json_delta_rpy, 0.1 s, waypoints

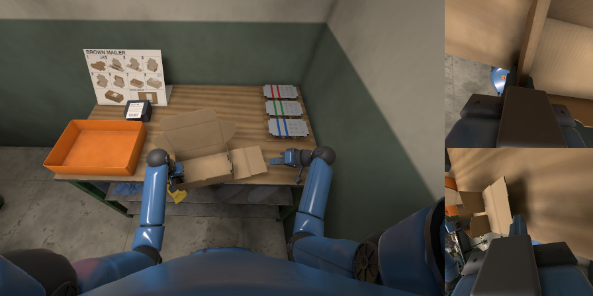R 506 -252 893, 35 57 -74, 8 -81 -58, 0. L 468 175 838, 9 -13 -99, 11 -98 14, 13. Base. Head -3 56. Camera 101 -4 1625, 56 -3 -83, -5 -100 0

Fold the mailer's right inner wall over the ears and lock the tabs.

{"right": {"position": {"x": 2.4, "y": 2.6, "z": -8.5}, "rotation": {"roll": 0.1, "pitch": 0.2, "yaw": -0.5}}, "left": {"position": {"x": 0.4, "y": -0.3, "z": -0.7}, "rotation": {"roll": 0.1, "pitch": -0.2, "yaw": 0.0}, "grip": 0.04}, "base": {"forward": -0.2, "left": 0.1, "turn_left": 0.0}, "head": {"pan": -0.2, "tilt": 0.0}}
